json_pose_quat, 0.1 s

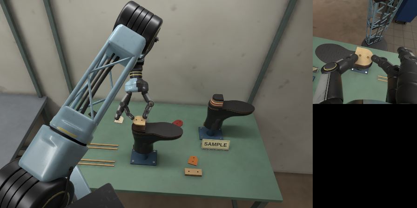R 378 -475 332, -64 34 -69, 47 88 0, 37, tips 0 -31 176, 30 98 175, 0 28 178, -30 102 174. Base. Camera -291 -71 1151, 58 -44 -69, -58 -82 4
{"arm": {"position": [0.378, -0.475, 0.332], "rotation": [0.383, -0.223, -0.891, -0.096], "gripper": 0.037, "thumb": [0.000, -0.031, 0.176], "index": [0.030, 0.098, 0.175], "middle": [0.000, 0.028, 0.178], "ring": [-0.030, 0.102, 0.174]}, "base": [0.000, 0.000, 0.000]}

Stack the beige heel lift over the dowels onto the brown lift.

{"arm": {"position": [0.379, -0.475, 0.325], "gripper": 0.022, "thumb": [0.000, -0.013, 0.169], "middle": [0.000, -0.001, 0.166], "ring": [-0.030, 0.108, 0.170]}}
